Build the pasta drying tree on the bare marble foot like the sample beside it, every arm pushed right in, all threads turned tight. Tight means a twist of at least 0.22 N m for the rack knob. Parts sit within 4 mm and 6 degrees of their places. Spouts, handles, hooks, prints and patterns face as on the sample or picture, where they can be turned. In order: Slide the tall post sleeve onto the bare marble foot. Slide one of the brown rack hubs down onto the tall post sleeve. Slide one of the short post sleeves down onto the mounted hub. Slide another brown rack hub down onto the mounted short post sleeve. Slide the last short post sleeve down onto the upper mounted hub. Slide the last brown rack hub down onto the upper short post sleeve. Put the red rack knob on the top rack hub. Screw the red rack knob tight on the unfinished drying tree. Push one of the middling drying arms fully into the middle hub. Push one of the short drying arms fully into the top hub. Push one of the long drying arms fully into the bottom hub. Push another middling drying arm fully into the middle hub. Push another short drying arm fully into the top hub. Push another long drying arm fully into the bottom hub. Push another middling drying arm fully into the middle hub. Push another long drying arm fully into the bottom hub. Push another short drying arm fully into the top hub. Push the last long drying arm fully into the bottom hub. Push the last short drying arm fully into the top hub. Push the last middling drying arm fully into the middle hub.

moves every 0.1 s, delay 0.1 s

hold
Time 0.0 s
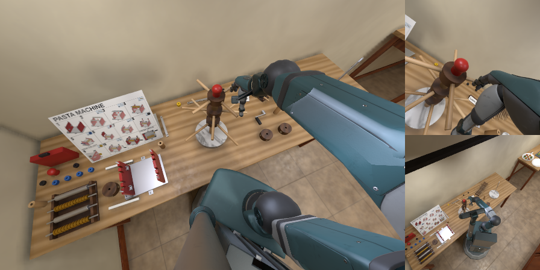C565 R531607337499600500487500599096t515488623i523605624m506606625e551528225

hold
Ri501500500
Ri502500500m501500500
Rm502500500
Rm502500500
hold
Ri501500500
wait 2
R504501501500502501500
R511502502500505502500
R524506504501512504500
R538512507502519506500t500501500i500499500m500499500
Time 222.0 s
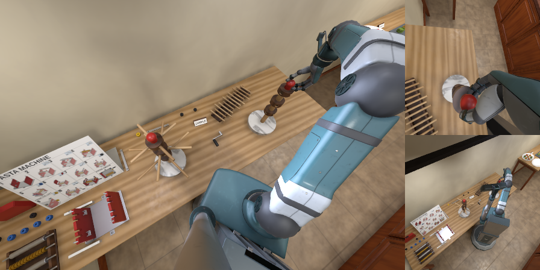C565 R607627378444580521575560472036t515520625i524570625m506571625e575549294

Rt500513498i499495500m500494499
Rt500514498m500493499
R500502500t500515497i499495499
Rt500517497m500493498
Rt500518496m500492498
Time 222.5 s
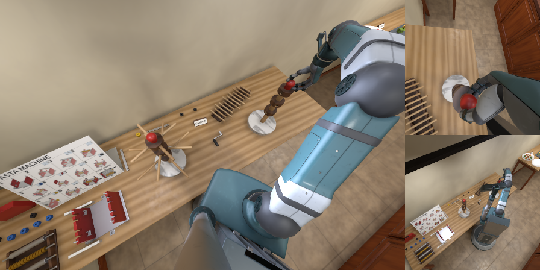C565 R607627378444580521575560472034t515521624i524568625m506571626e575549294

hold
Rt500520495i499494498m500491497
hold
Rt500522495i499493498m500490497
hold
Rt500524494i499492499m500489497
hold
Rt501526493i499491498m500488496
hold
Rt501528492m500487495
hold
Rt501530491i499490497m500486495
R499502500500501500500
R499502500500506500500t501532490i498489497m499485495
R498502499500512500500
R498502499500514500500t502533489i498489497m499484494
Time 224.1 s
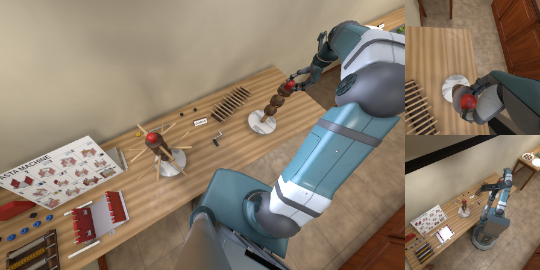C565 R607627378445580525573560467033t514521624i524567625m506571626e575549294

R498501499499514500500t504534489i498488497m500483494
R497501499499514500500t506535488
R497502499500514500500t507535487i498488496m499481493
R498502499500514500500t509536487i498487496m499480492
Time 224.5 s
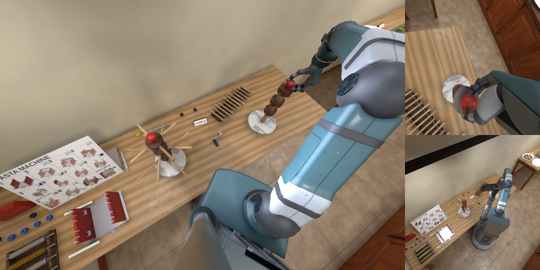C565 R607626378452580536564560453033t510522624i524567625m507572626e573548292

R498502499499513500500
Rt511538486i498487496m499479492
R498502500t512538485i497486495m498478491
hold
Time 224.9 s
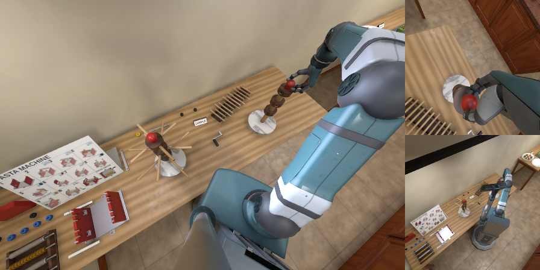C565 R607626378457580542557560444032t509523624i524566625m508572626e573547292

Rt513539484
R500500500500500500500
Rt514539484
hold
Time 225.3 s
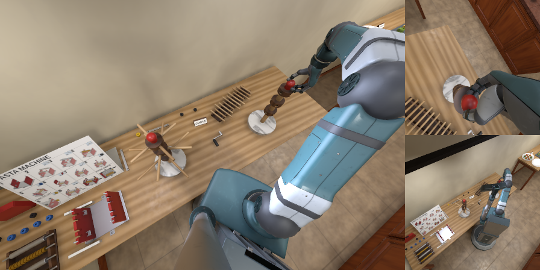C565 R607626378457580542558560445032t510523624i524567625m506573626e573547291

hold
R500500500500500500500t514538484i498485495
hold
hold
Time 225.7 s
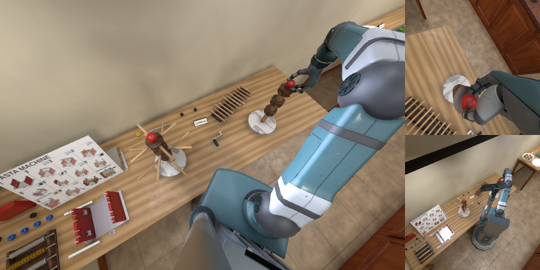C565 R607626378457580542558560445032t512523624i524567625m506572626e573547291

hold
Rt511534488i497485495m499480492
Rt505516496i499493498m500491497
Rt500499500i500501500m500501500
Rt500497500i500503500m500503500
Rt500496500i500505500m500505500
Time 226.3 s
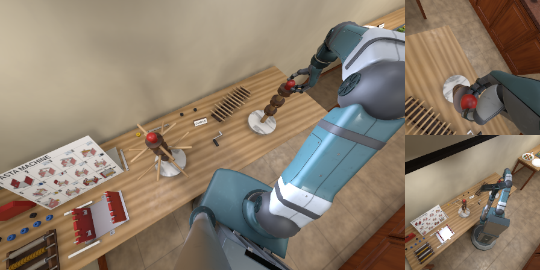C565 R607626378457580542558560445033t512522624i524568625m506572625e573546291

Rt502490500i500510500m500510500
Rt503491500i500508500m500505500
Rt502495500m500501500
Rt501501500
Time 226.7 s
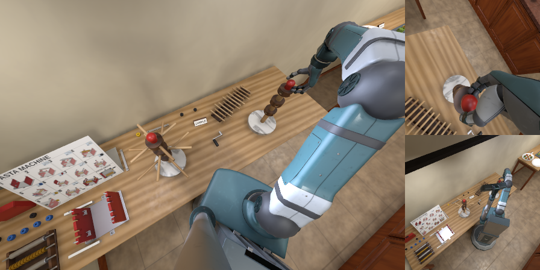C565 R607626378457580542558560445050t514514624i524577625m506580625e573547291

hold
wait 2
R498500500499501500500
hold
R499500500500501500500
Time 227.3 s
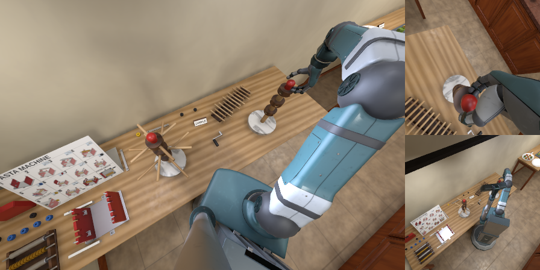C565 R607626378457580542557560444049t515515624i524578625m506578625e573547292

hold
hold
R500501499t500503500i500498500m500497500
R500502498t500512500i500488500m500488500
